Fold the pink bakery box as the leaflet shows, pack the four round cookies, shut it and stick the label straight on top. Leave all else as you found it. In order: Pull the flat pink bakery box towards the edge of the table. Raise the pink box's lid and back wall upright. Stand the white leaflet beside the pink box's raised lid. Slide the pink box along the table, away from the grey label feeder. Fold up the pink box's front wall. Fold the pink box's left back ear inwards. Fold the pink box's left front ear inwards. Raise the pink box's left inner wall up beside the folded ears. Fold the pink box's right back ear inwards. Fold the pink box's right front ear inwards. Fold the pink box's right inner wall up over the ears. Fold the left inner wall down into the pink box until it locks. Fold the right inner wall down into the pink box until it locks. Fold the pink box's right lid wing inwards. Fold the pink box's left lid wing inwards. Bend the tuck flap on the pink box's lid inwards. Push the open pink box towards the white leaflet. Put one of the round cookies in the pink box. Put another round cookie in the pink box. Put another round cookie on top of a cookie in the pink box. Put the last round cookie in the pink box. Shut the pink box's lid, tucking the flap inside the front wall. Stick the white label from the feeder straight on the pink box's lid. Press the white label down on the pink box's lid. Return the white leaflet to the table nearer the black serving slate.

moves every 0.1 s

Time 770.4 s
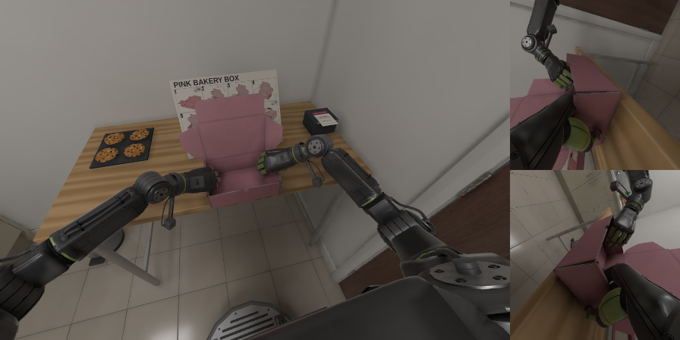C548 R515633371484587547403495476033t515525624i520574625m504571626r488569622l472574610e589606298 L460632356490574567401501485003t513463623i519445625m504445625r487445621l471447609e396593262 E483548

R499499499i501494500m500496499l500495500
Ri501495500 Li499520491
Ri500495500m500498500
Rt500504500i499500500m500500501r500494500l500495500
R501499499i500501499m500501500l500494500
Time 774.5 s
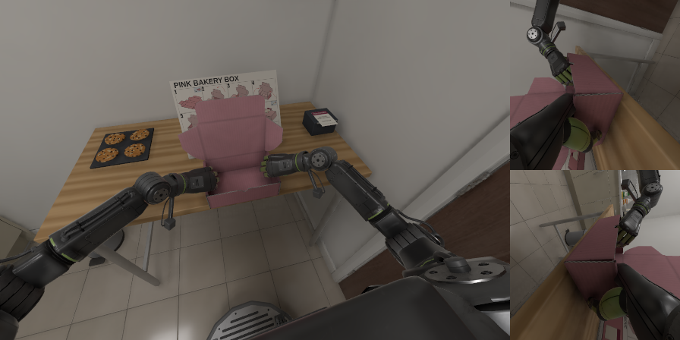C548 R517635372482576562403496476004t516541622i521559624m504560624r487560621l473562609e593610292 L460632357490573567401501484004t512464623i521445625m504445625r487446621l471446609e396594263 E483548

R499505499
R499500499 Lt503468485i499520490
R498499499r500495498 Li501521490l502501500
R498499499
Rt503528485 Li498517492l500501500
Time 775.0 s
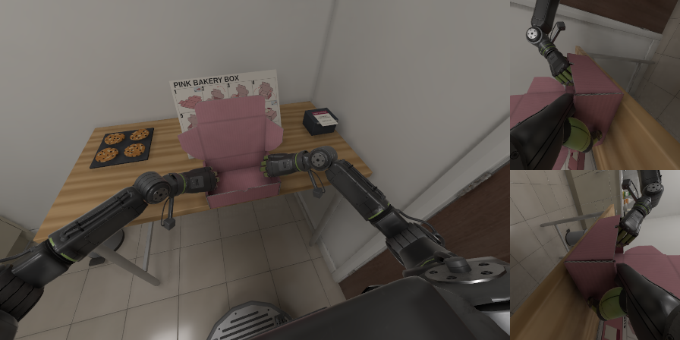C548 R517634371482576563403497476004t516541622i521560624m504561624r487561622l473562609e593609292 L460632357490573567401501485004t512464623i521446625m504446625r487446622l473446609e395594262 E483548

Li499518491r500504498
L498503499i498517492m501508496
R496497503 L496499503t503468485i497515493
R494496507 L494495508i499518492
R492497511t503527486i499487495 L493496510t503469486i498516493r501503499l499501500
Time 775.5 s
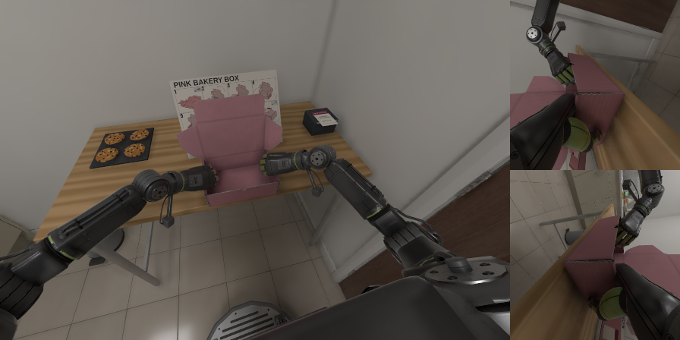C548 R516633373482575563403497476004t516541622i521560624m504561624r487561622l473562609e592609293 L459631358490573568401500485004t513464624i524446625m505446625r486447621l473447609e395593263 E483548

R493498511502500501500 L493498511i496514494
R494499510 L494500510i494512494
R494501508 L495501508i496515493r501504498l500502499
R496501505 L497501504t503470486i497517492l501503499
L499500501
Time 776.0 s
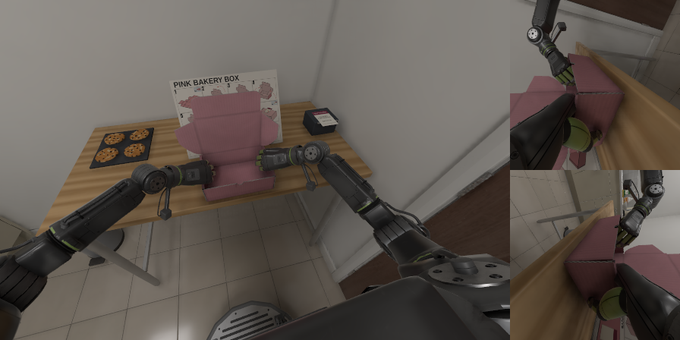C548 R513634378482575564403497476004t516541622i520560624m504561624r487561622l473562609e588609296 L456631363490573568401501485004t512464623i521445625m505446625r487446621l472447609e397591265 E483548

Li499518491
hold
R499501499t503523488i500489496m500495498l499499500 L500500500t503473488i500517492m500507496
R499503499t502519491i500491497m500496498r501496499 L500503500t502477491i501515493m500506497r500503499
R499506499t502516493i500493498m500497499r501497499 L500505499t502481493i501513495m500505498r500502499l502502500
R499508499t501514494i500495498m500498499 L500508499t501483494i500510496m500504498
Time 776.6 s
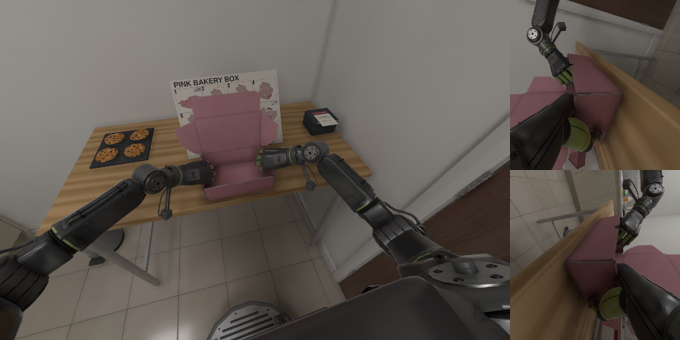C548 R513634378482575563403497476005t516541622i521560624m504561624r487561622l472562609e587609297 L456632364490573568401501485004t512465624i520445625m505446625r486446621l471447609e397592266 E483548

R500510498t501512495 L500510498t501484495i500509497m499503499l502501499
R500512498t500511496i500496499m500499499r500497499l501499500 L500511498t501486496i500508497
R500514498t500510496i499497499 L499513498i500507497l501501499
Rr500498499 Lt502486496m500502499r501501500
R500512498t501510497l500499500 L499511498t505484495i499506498m501503498r501502500
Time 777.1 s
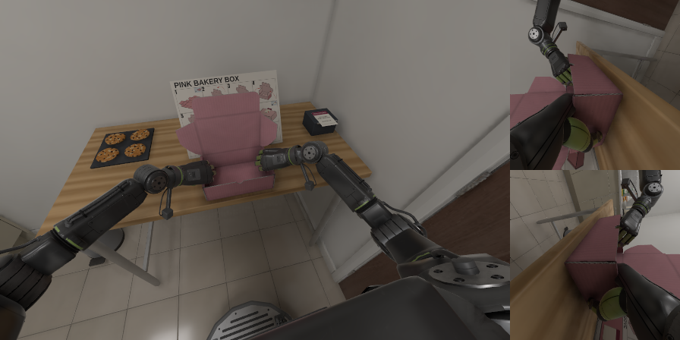C548 R512635380482576563403496477006t515540622i521560624m504561624r487561622l473562609e586609298 L456632365491574567401502485005t512466624i521446625m504446625r487446621l472447609e398592267 E483548

R500506498t501509497m500499500 L499505498t505485495
R500500498i500498499 L499499498
R500498498 L499498498r501503499
Ri500497500
hold
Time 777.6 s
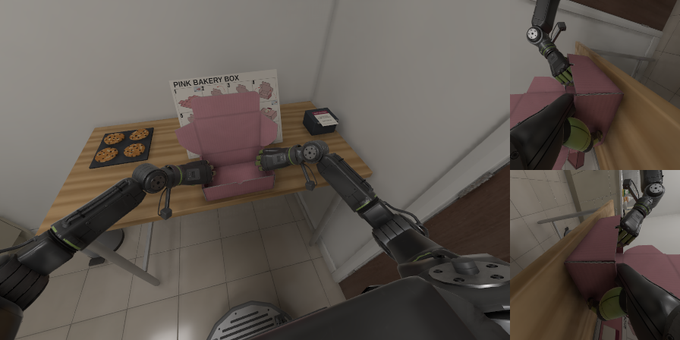C548 R513634378482575563403497476006t516540623i521560624m504561624r487561622l473562609e587609297 L456632363490574567401501485005t513465624i520445625m504445625r488446622l472447609e397591265 E483548

Lt503487495
Rt500507498r500499500 Lt502490497i500505498m500503499r500502499l500501500
R500501499501499500500t500502499i500499499 Lt501496499i500502499m500501499r500501500l500501500
Rt500499500i500501500m500501500r500501500l500501500 Lt500501500i500499500m500499500r500499500l500499500
Rt500497500i500504500m500504500r500503500l500504500 Lt500503500i500497500m500497500r500496500l500497500
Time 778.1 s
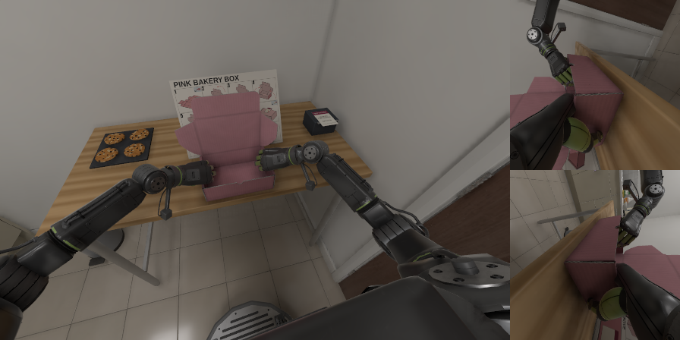C548 R512634378481575563403497475007t516539623i521561624m504561624r487561622l473562609e587609297 L456632363490573567401501485007t513466624i521444625m504445625r487446622l472446609e397591265 E483548

Rt500495500i500506500m500506500r500505500l500506500 Lt500505500i500495500m500495500r500496500
Rt499485501i500511501m500508501r500510500l500510500 Lt501514500i500484500m500487500r501487500l500484500
Ri500507501m500506501l500509500 Lt502510500i500486500m500486500r501490499l500483500
Rm500504501 Li500490500r500491499
Ri500501500 Lt501501500r499493500l500493500
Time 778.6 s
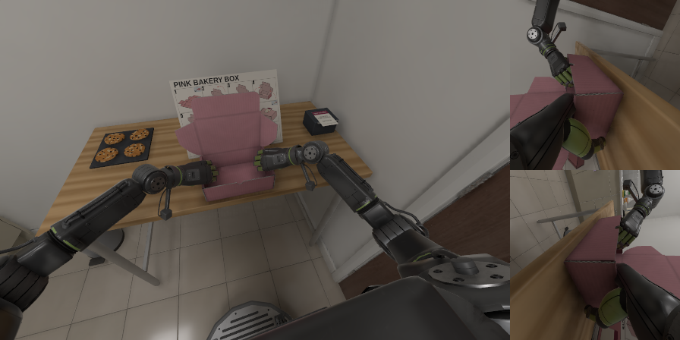C548 R512634378481575564403497475031t515524624i521571625m504570625r487572622l473573609e587609297 L456632363490573567401501485034t514478624i521429625m504430625r488433621l472429609e397592265 E483548

Ll500497500
Rt500499500m500501500
hold
Lr500499500
hold
R501499498 L500498499501499500500
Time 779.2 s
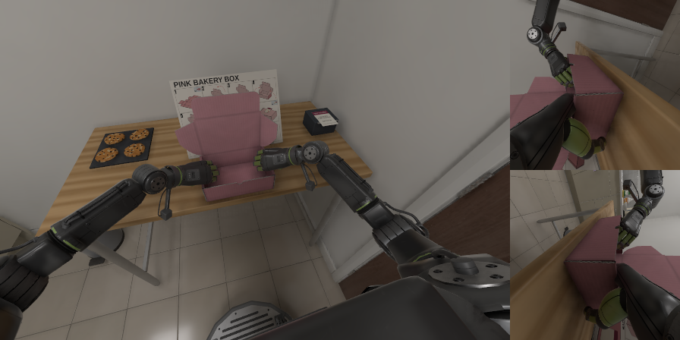C548 R512634378481575564403497475034t515523624i521571625m504572625r487572622l473574609e587609297 L456632363490573567401501484035t515478624i521428625m504428625r487428622l473426610e397592265 E483548

R501491496500501501500 L500491499500497498500
R501482495500503503500 L500482498500494495500
R501476494499504503500 L501476496499492494500
R501474493498504503500 L501474494497491494500
R501471493495506502500 L501472494494491494500
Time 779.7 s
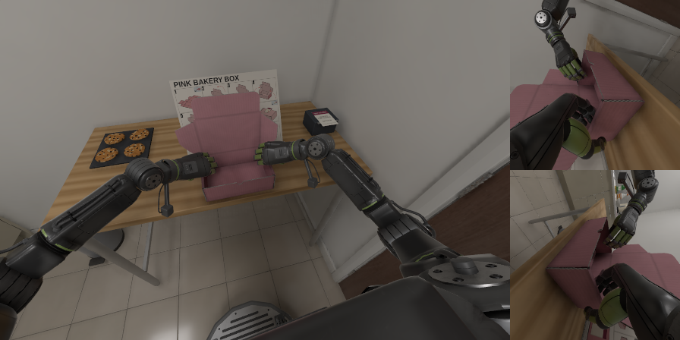C548 R513624376482576563402492482034t515523624i521571625m504572625r487572622l473574609e590608296 L456622362488577563405509471035t515478624i521428625m504428625r487428622l473426610e395591264 E483548

R501469492492508501500 L501470493491490495500
R501465491489510501500 L501468492490490495500
R502463490486511501500 L501466491489490494500e498483510
R503462490485511500500 L502466490488490494500
R502465490486511500500 L501468491489490495500
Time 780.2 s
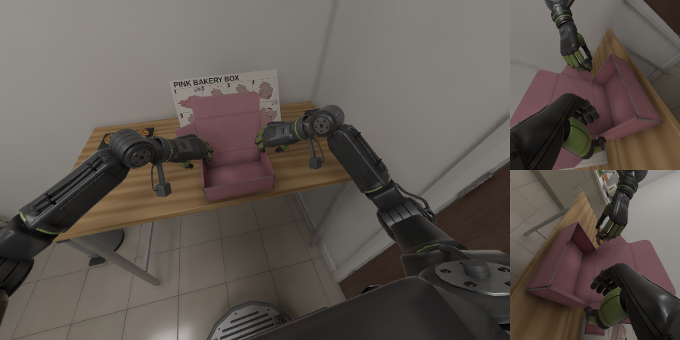C548 R515605371492589546401490503034t515523624i521571625m504572625r487572622l473574609e589601304 L457605356487589544413511452035t515478624i521428625m504428625r487428622l473426610e395583269 E483548

R501479493491507500500 L501480494493494497500
R500493496 L501492497497498499500
L500499499
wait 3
Lt500501501i500499501
Lt500508502i501490502m500494501r500506498l500501500
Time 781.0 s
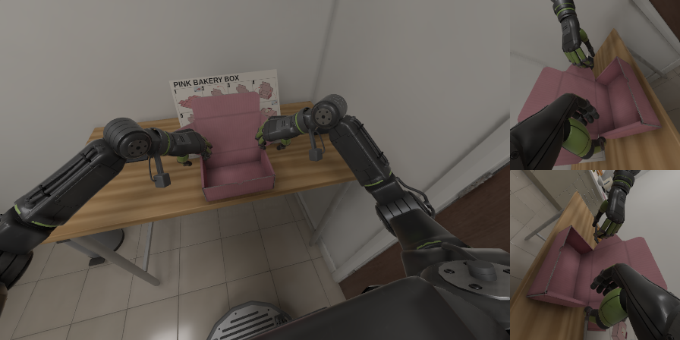C548 R515602369494591541401490508034t515523624i521571625m504572625r487572622l473574609e588599307 L457602355487591539415510448035t514478624i521428625m504428625r487428622l473426610e395581271 E483548

Lt500520502i502482502m500483502r501519486l503515495
Lt501528499i503472499m501472501r502530466l506530481
R500498499 Lt501526497i502476497m502472499r503526453l506532463
Lr501512461l502518460
Lr501502478l501505471
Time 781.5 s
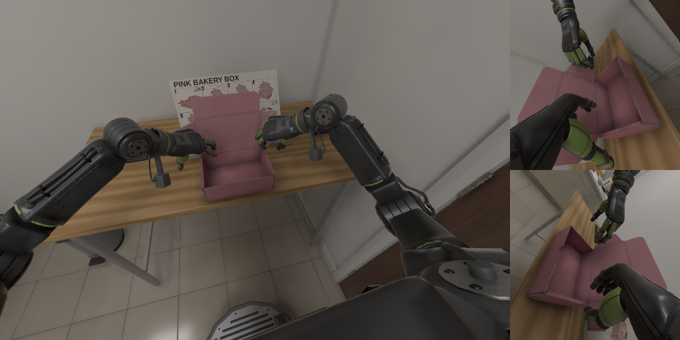C548 R515602369494591541401490508034t515523624i521571625m504572625r487572622l473574609e588599307 L457602355487591539415510448096t515510624i524396625m506396626r490461574l478461574e395581270 E483548

Ll501501489
Ll501500497
Rt500498501i500502501 Ll500500498
Rt500491502i501510502m501506501r500495498l500499500 Ll500499497
Rt500480502i502520502m501517502r501481486l502486496 Ll500500498
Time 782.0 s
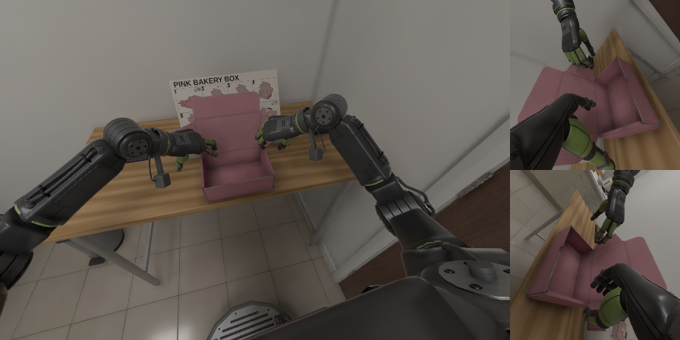C548 R515602369494591541401490508044t515517625i521578627m504575626r487569620l473573609e588599307 L457602355487591539415510448096t515512623i524395625m506394625r490460567l479461561e395581270 E483548

Rt500472500i503529499m502527501r502470467l506469480
Rt500474497m502528499r502474453l506468462 Ll500500499
Ri501514497r502488461l504481458
Rr501498478l501495473
hold
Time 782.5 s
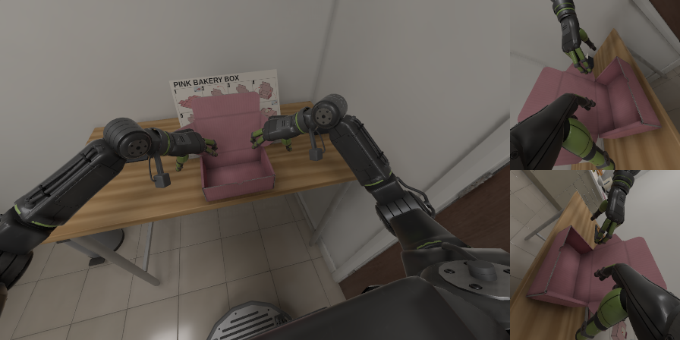C548 R515602369494591541401490508096t514488623i524605625m506606626r490540568l479539563e588599307 L457602355487591539415510448096t515512623i524395625m506394625r490460567l478461559e395581270 E483548

hold
R504497500495505502500t501511502i500486501m500489500r500500499l500500497 L510501499494496499500t500488501i500512501m500512500
R508495501490510505500i500485501 L521503500488493498500
R511494501488512506500t500514501i500487500m500489500 L525505502486492497500t500487501i500512500m500512500
R511494501487512506500t500510500i500490500m500489500e497500502 L524507502486492497500t500489500i500510499m500512500
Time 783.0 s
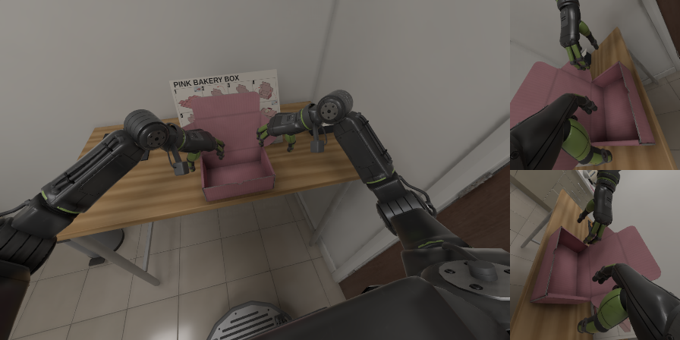C548 R519601369493596529404486524076t515501625i524590625m506594626r490540567l479539560e588598307 L465604356487597522421504439076t515499624i523409626m506407625r490460567l478461559e401580277 E483548

R511494500487512505500t500509499i500490500m500488500 L520511503488494499500t500499500i500499500m500501500r500499499
R510495499488512505500t500510500i500495500m500489500 L515516504491497500500t500492500i500503500m500504500r500499498l500500499
R511496499488512505500t500504500i500496500m500495500 L510522506494500500500t500499500m500501500r500500499l501500500
R511496499488512505500t500504500m500497500 L507528507497503501500t500491500i500507500m500506500r500500499l501500499
R511496498488512505500t500501500r500500499 L505532508500505502500t500497500i500504500r500500501l500500501
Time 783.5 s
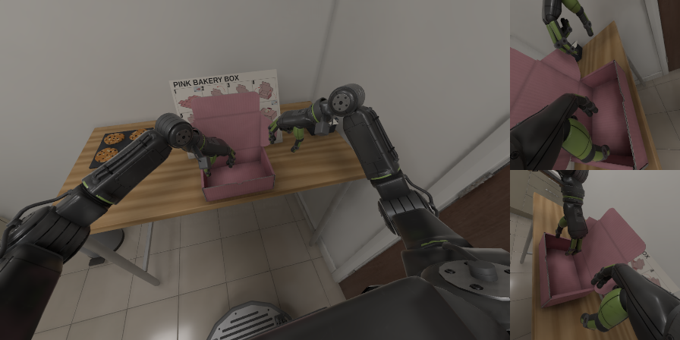C548 R525599369487599507414485548056t515511625i524581626m506582626r490540567l479539560e589598307 L472616359486599509422495438062t515491625i523415625m506414625r490460565l479461559e412581283 E483548

R511497498488512505500t500507500i500496500m500495499r500501498l500501498 L504533508501505503500t500495500i500502500
R511498497488512505500t500502500i500498500m500498500r500500499l500501499 L503531507500505502500t500489499i500506500m500506499r500500498l500500498
R512497497488512505500t500508499i500496499m500496499r500500498l500501498 L502527505500504502500t500501500i500501500m500501500r499500500l501500500
R511498498488512505500t500498500i500502500m500502500r500500501l500500501 L502522503501503501500r500500501
R510499501489512506500 L502518502i500497500l500500501
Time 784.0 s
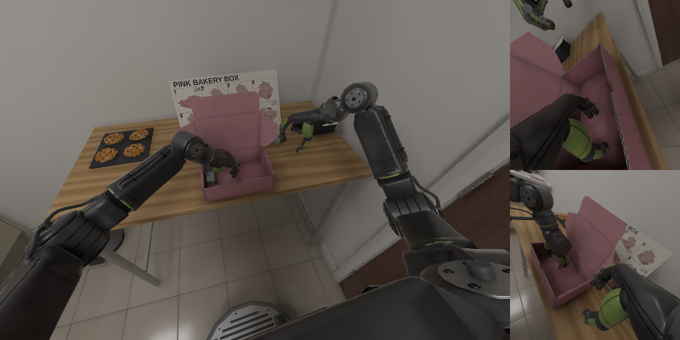C548 R530598368477597489429491570048t515516624i524579625m506579625r490540565l478539559e591598305 L474632363484598510417492444057t515489625i523417625m506417625r490460566l479461559e418587284 E483548

R509500506489512506500 L502515501
R509501509490513506500 L502512501m500499500
R508502512491514507500 L500509499
R507503515491514507500
R505504518491514507500 Li501494501
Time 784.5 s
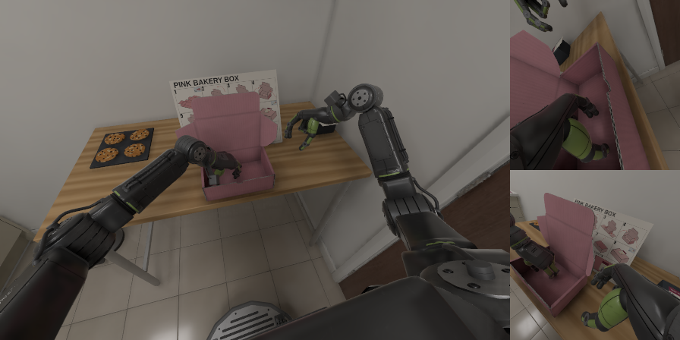C548 R535600375461589479450498586053t515513625i524581626m506581625r490540566l478539560e590598306 L475634365485598512417494444057t515490625i523420625m506416625r490460566l479461559e420589285 E483548

R504504520492513507500 L497508498i502493501
R503503522492512508500
R501502526492512510500 Li502491501
R498501531493511511500 Li502491500
R496502534494509512500 Li502490500
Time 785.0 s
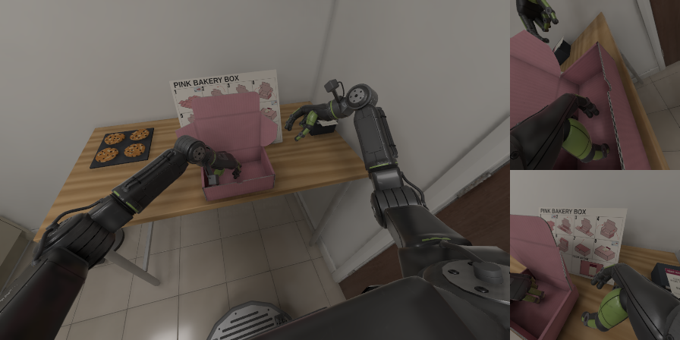C548 R534601390440577476469505595053t515513625i524581626m506581625r490540566l478539560e584597311 L475634365486598512417495444057t515490625i524420625m506416625r490460566l479461559e420589285 E483548

R495501536495508511500 Li502489500
R494501536497506509500
R493500534498504507500 Li501488501
R492500531499502505500 Li501488500
R491500521500501503500 Li501487500
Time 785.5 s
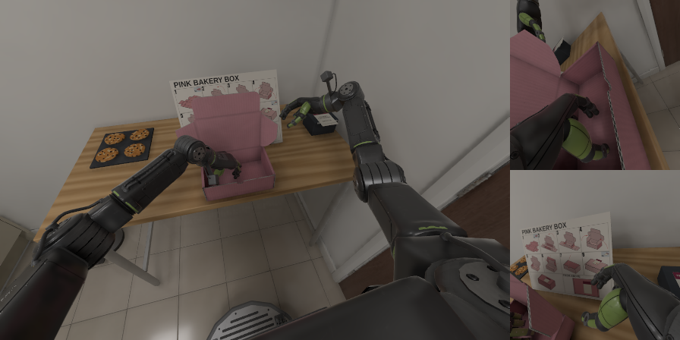C548 R530601408428565477476507597053t515513625i524581626m506581625r490540566l478539560e573587321 L475634364486598512417495444058t515490625i524419625m506416625r490460566l479461559e420589284 E483548

R491501509500501502500 Li501486500
R492502495
R492502484 Li501486500
R491504480 Li501485500
R488504482
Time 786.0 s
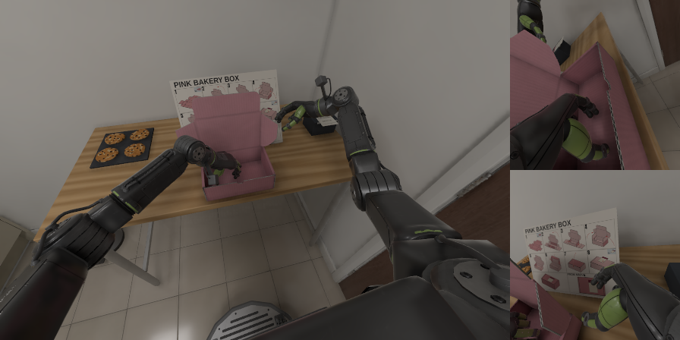C548 R526603403427565478476507597053t515513625i524581626m506581625r490540566l478539560e573592319 L475634364486598512417495444058t515490625i523418625m506416625r490460566l479461559e420589285 E483548

R484505488 Li502485500
R482506495 Li502484499
R488504499
Li502484499
Li502484499
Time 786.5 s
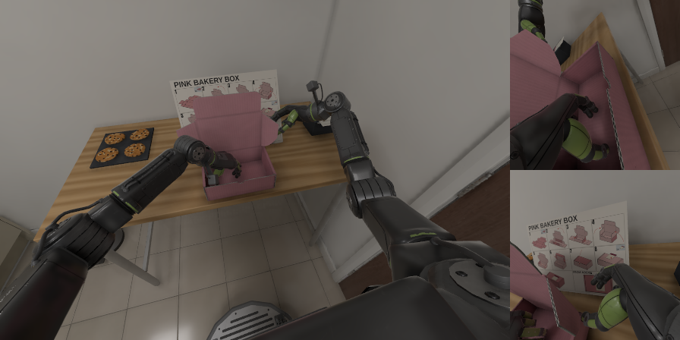C548 R520605401427564478476507597053t515513625i524581626m506581625r490540566l478539560e571596317 L475634365486598512417495444062t515490625i524411625m506416625r490460566l479461559e420589284 E483548

hold
L499509497498500503500i501493500
Li501497500
Li501502501
Li501504501
R499499499 Li501506501
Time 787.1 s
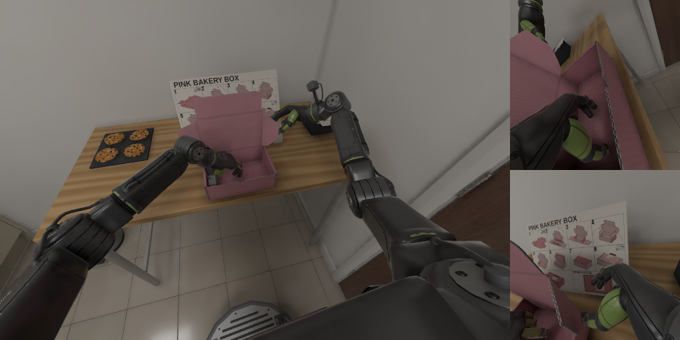C548 R520605400427564477476507597053t515513625i524581626m506581625r490540566l478539560e571596316 L475634365486598512417495444066t515490625i524404625m506416625r490460566l479461559e420589284 E483548

R496500493501499501500 Li500508501
R492501485502498501500 Li500510501
R490501481503498501500 Li500512501
R489501482503498501500 Li500514501
R486500484502498500500 Li500516500
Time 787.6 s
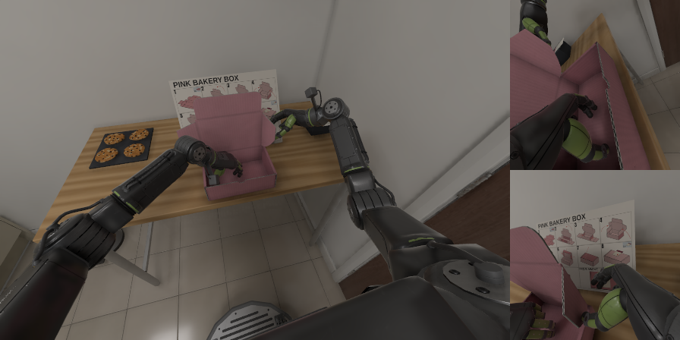C548 R516606394426564478474503596053t515513625i524581626m506581625r490540566l478539560e572602311 L476634365487598512417495444065t515490625i524406625m506416625r490460566l479461559e420589284 E483548

R484499486502498500500 Li500518500
R481498490502499501500 Li500519500
R479497494502500501500 Li500518500
R478496497502500501500 Li500516499
R478496500502500500500t500500499
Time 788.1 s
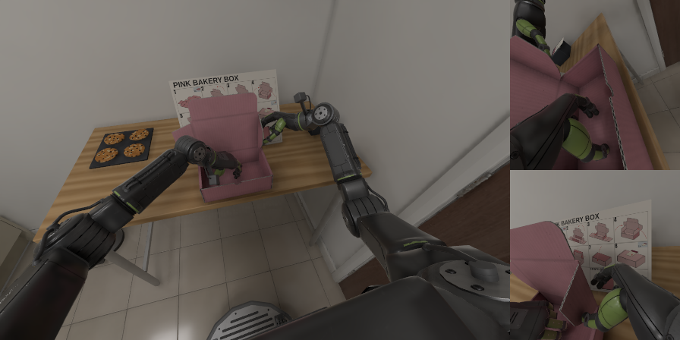C548 R506605389426564479472499596054t514512625i524581626m506581625r490540566l478539560e568606309 L475634365486598512417495444057t515490625i523421625m506416625r490460566l479461559e420589284 E483548

R485497501 Li500507500
R493498500
Rt501502500 Li501503501
Rt502503500 Li501500501
Rt502505500i500496500m500497500 Li501498501
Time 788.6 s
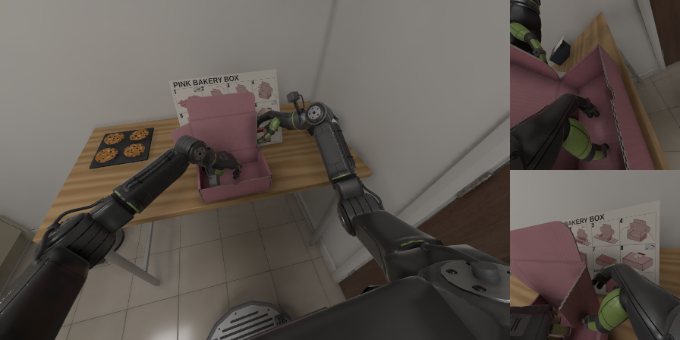C548 R503605390426564480472498596055t514511624i524581626m506581625r490540566l478539560e566605310 L475634365486598512417494444055t515490625i523424625m506416625r490460566l479461559e420589284 E483548

R498499498t502506501i500495500m500495500 Li501497501
R497499497501500500500t501506501i500495500 Li501495501
R496499497t501505500i500495500m500495500 Li501494501
R496499498t501505500i500494500m500495500 Li501493501
R496500498i500494500m500495500 Li501492501
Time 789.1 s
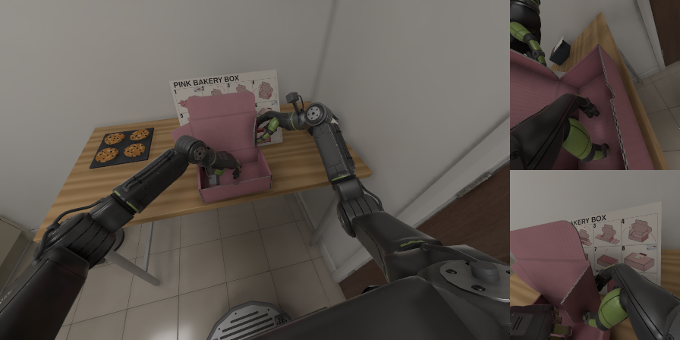C548 R502605389426565480472497596042t514516624i524573626m506574625r490540566l478539560e566606310 L475634365486598511417494444056t515490625i523422625m506416625r490460566l479461559e420589285 E483548

R496499497t501505500i500494500m500495500 Li501491501
R496499497501500501500t501505500i500494500m500495500 Li502490501
R496499497t501505500i500497500m500495500 Li502489501
R496499497t502506500i500500499m500495500 Li502488501
R495499497t502501500m500495500 Li502487501
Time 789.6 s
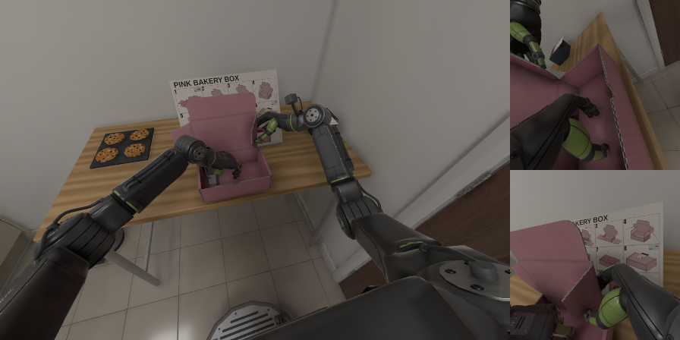C548 R501604388426564481472496596033t513520625i524568626m506567625r490540566l478539560e566607309 L475634365486598511417494444057t515490625i524422625m506416625r490460566l479461559e420589285 E483548

R495499497t502504499i500496499m500499499 Li501486501
R495499497t502510498i499493499m500497498r500500498l501500498 Li501485500
R496499496t503517496i499490498m500494497r500500497 Li501484500
R496499496501500500500t503518496i499491498m500493497l501500497
R496499497i499492498m500493498r500500497 Li502483499
